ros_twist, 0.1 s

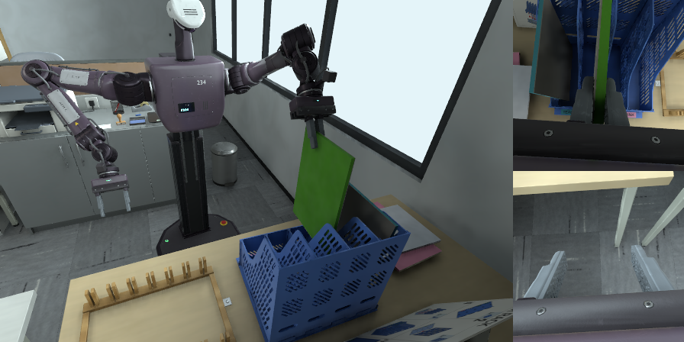R 326 -363 95, 64 -4 -77, -6 -100 0, 70. L 704 164 428, 59 -12 -80, -17 -99 3, 10. Base. Camera 1183 -281 728, -74 41 -53, 46 89 4

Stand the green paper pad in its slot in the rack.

right_twist: {linear: {x: 0.000, y: 0.000, z: 0.000}, angular: {x: 0.00, y: 0.00, z: 0.00}}
right_gripper: {position: 0.070}
left_twist: {linear: {x: 0.121, y: -0.024, z: -0.033}, angular: {x: -0.04, y: -0.10, z: 0.05}}
left_gripper: {position: 0.000}
cmd_vel: {linear: {x: 0.000, y: 0.000}, angular: {z: 0.00}}
